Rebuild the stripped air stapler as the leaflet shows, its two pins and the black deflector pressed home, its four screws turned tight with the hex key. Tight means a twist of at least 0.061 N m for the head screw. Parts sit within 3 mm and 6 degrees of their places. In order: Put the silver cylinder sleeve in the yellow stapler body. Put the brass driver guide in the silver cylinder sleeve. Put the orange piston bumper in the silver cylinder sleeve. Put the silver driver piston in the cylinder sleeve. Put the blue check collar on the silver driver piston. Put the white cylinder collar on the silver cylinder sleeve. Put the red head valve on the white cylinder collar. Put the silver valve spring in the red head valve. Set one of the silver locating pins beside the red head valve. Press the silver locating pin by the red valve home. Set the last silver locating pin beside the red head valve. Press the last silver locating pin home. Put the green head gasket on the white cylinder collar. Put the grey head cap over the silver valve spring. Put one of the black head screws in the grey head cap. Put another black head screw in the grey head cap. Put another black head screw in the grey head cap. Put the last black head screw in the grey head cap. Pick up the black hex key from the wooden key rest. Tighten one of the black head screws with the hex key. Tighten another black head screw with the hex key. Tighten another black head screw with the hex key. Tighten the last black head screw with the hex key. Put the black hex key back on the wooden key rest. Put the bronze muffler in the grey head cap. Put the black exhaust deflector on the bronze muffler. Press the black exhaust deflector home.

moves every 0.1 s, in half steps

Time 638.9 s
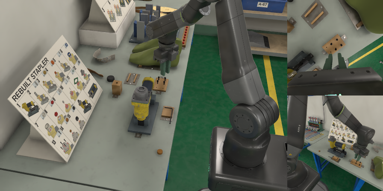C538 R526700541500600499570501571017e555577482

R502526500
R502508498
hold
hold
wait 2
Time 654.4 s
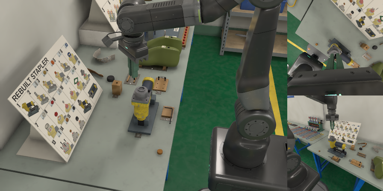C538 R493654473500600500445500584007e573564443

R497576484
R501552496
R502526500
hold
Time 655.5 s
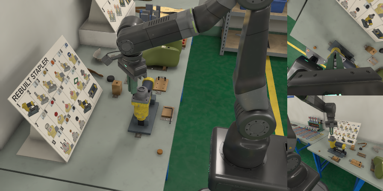C538 R492669470500600500446500584007e568565444

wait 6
R502506502
R502510502
R500512500
R500512500
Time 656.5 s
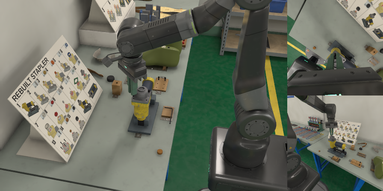C538 R492671470500600500446500584007e567565444

R502514500
R502514500
R502514500
R500514500
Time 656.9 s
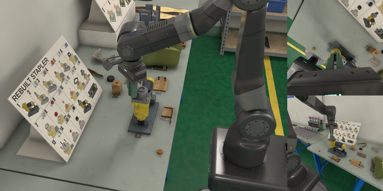C538 R492674470500600500446500584007e565566444

hold
R502502500
hold
hold
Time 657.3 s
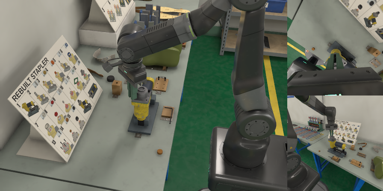C538 R492675470500600500446500584007e564566444

R502498500500500500510
R502500500500500500509
R500500500
hold
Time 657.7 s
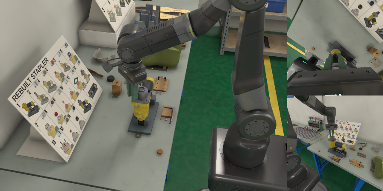C538 R492675470500600500446500584017e564566444

hold
hold
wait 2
R502474500500504500500
R503446503500506500500
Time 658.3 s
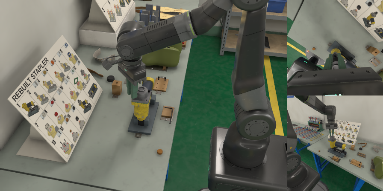C538 R491672470500600500447500585016e566566444

R507422513500514500500
R512412526500522500500
R519424551500528500500
R526446574500530500500
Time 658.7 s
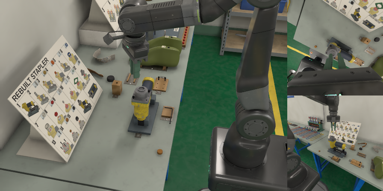C538 R495655479500600500463500593016e574564444

R530478590500534500500
R531504594500536500500
R530522590500536500500
R529532584500536500500
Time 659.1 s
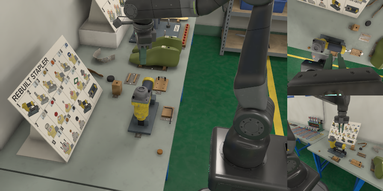C538 R500655496500600499486501599016e573564449

R527540578502538500500
R527542576502538500500
R526544572502536500500
R524548571502536500500
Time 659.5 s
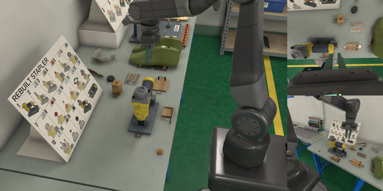C538 R507666516500600500518500598016e567566456

R524552571500536500500
R526554570500536500500
R526558570502538500500
R526562570502538500500
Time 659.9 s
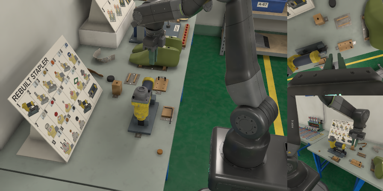C538 R512679532500600500546500589016e560570467

R526566570500534500500
R526570570500532500500
R523574567502530500500
R521574559502526500500
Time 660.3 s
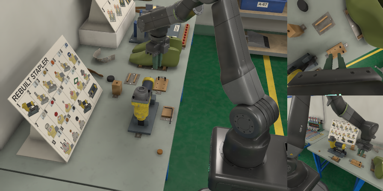C538 R517695547500600499566500576016e553578482

R515562542502520500500
R509546523502512502500
R506524507
hold
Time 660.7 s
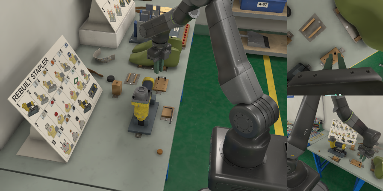C538 R519704552500600500571500570016e550583490

R502496498500500500500
R500496498
hold
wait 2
R501498496
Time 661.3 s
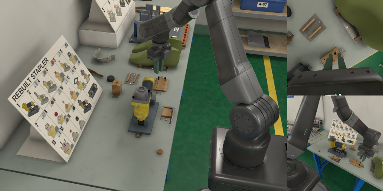C538 R519704552500600500571500570016e550583490

hold
hold
R502498498
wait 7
R502514498
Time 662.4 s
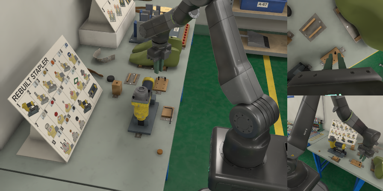C538 R519704552500600500571500570016e550583490

R502532498
R500536500
R502530500
R502516498
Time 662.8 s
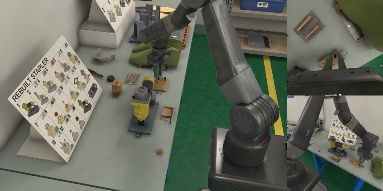C538 R519711552500600500571500570016e547587493

hold
hold
R502498498500500500484
hold
hold
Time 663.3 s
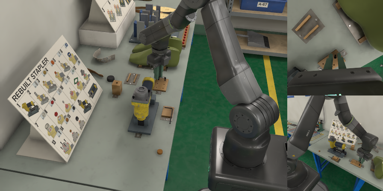C538 R519712552500600500571500570007e547587493

hold
hold
hold
R502478498
R502454498
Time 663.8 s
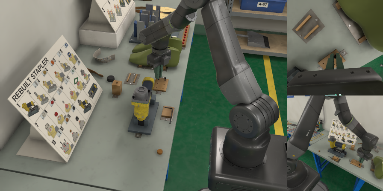C538 R519710552500600500571500570007e548586493

R498436490500502500500
R493428479
R487422458500504500500
R480420439500506500500
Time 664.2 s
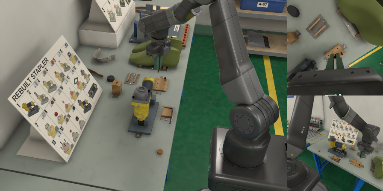C538 R518697549500600500572500569007e553579483

R476426425500506500500
R474434420500508500500
R471440416500508500500
R471446412498508500500
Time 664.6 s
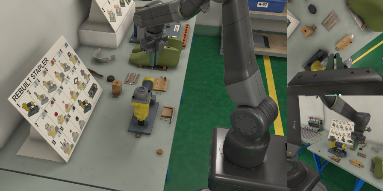C538 R511680530500600501576500564007e559571468

R470450410498508500500
R470454408500508500500
R469458406500508500500
R469462404498508500500
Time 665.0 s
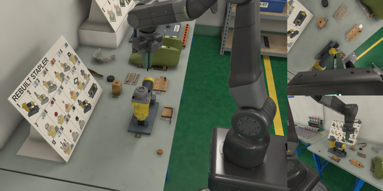C538 R504670510500600501580499559007e565567456

R469468404498508500500
R467474405498506500500
R468488411498504500500
R473502424498504500500
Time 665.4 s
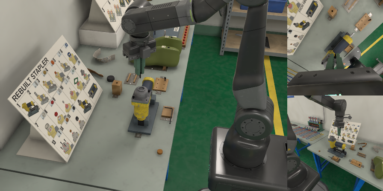C538 R498664492500600500583500556007e569565448

R483518452
R493528479500502500500
R499520494
R500506498
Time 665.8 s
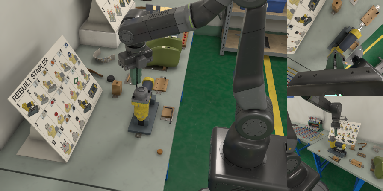C538 R495669483501600500584499554007e567565447

R502500500
hold
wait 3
R502500502
hold
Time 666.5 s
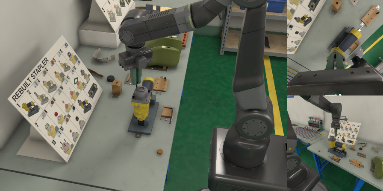C538 R495669483500600500584500554007e567565447

hold
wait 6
R500504500
R500510500
R500512500
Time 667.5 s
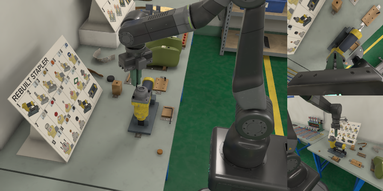C538 R494671483500600500584500554007e566565447

R502512500
R502514500
R500516500
R500516500
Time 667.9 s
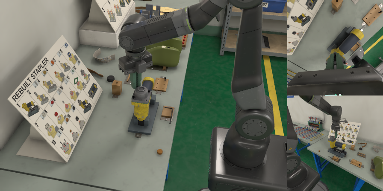C538 R494674483501600500584500554007e564566448

R502512500
R502506500
hold
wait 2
R502500500500500500510
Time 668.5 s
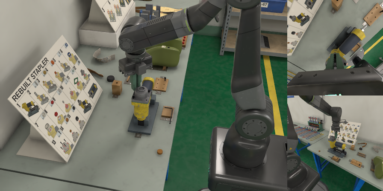C538 R494675483500600500584500554007e563566448

R502500500500500500509
hold
hold
hold
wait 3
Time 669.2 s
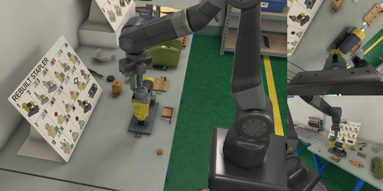C538 R494676483500600500584500554016e563566448

R503480503
R506462511
R520466537
R534482564500498502500
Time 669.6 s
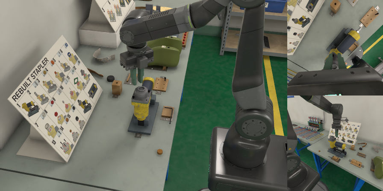C538 R496671485500600500584500554016e567565448

R543500583
R546512590500498500500
R547520592500496498500
R547526592502496500500
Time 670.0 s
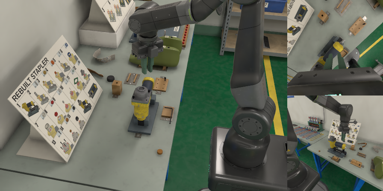C538 R506672506500600499583501556016e566566455

R546532590502496500500
R546536588
R544540589502498500500
R545546584502496500500
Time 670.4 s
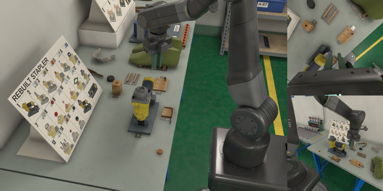C538 R515679524500600499582501557016e562569465

R542552581
R539556577502498500500
R536566570502498500500
R531570557502498500500
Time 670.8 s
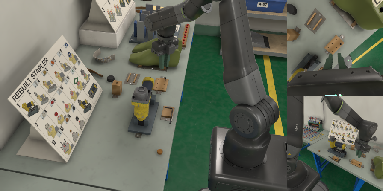C538 R525693544500600499580500559016e558575480

R520562537502498500500
R510548516
R503526503
hold
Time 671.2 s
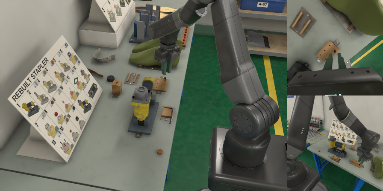C538 R528704549500600500580500560016e554581488

R502498498
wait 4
R499498496
hold
hold
